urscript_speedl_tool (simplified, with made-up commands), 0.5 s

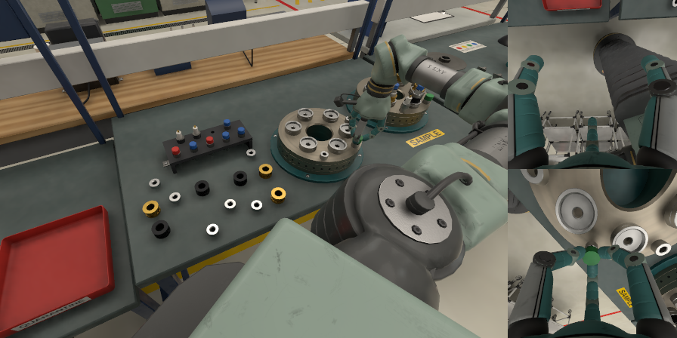R 317 486 556, 0 100 -1, 59 1 81, 20, tips 0 -20 145, 15 9 146, -14 8 146. L -343 227 18, 0 100 0, 60 0 80, 142, tips 0 82 147, 71 -41 147, -71 -41 147. Base. Head -53 49. Camera 591, 0 75 66, 100 0 0

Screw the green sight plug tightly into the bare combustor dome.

right: speedl(in_tool([-0.003, -0.001, 0.001, 0.01, 0.00, 2.10]), a=5)
right: rq_move(247)
right: set_thumb([0.000, 0.000, 0.000])
right: set_index([0.000, 0.000, 0.000])
right: set_middle([0.000, 0.000, 0.000])
left: speedl(in_tool([0.000, 0.000, 0.000, 0.00, 0.00, 0.00]), a=5)
left: rq_move(0)
left: set_thumb([0.000, 0.000, 0.000])
left: set_index([0.000, 0.000, 0.000])
left: set_middle([0.000, 0.000, 0.000])
set_base([0.000, 0.000, 0.000])
set_head([0.00, 0.00])
